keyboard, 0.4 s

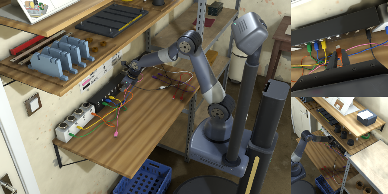R -142 1083 1515, -43 88 19, 43 1 90, 16. Base. Camera 2085, -1 60 80, 100 1 0

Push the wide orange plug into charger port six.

> a15 f28 w14 e3 x16
